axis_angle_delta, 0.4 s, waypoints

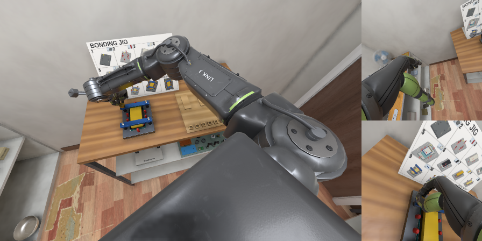R 616 -51 74, 2 1 -100, 83 -56 1, 0, tips 25 49 118, 23 55 124, 6 65 126, -10 43 56, -22 41 51. L 405 372 476, -1 0 -100, -100 0 1, 96, tips 15 12 123, 21 -106 124, 4 -106 125, -13 -107 122, -28 -104 102. Base. Head -37 56. Camera 85 -37 583, 44 -33 -83, -60 -80 1

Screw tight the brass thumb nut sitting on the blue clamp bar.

right position: -0.8 -0.4 -0.1; rotation: 0.00 0.06 -1.00 18.2; thumb: -0.7 0.8 -0.3; index: -0.1 -1.0 -0.4; middle: -0.1 -1.8 -0.8; ring: 0.0 -0.1 0.0; little: 0.1 -0.1 0.1
left position: -0.3 -0.1 0.1; rotation: 0.42 -0.90 0.05 0.1
base: 0.0 0.0 0.0
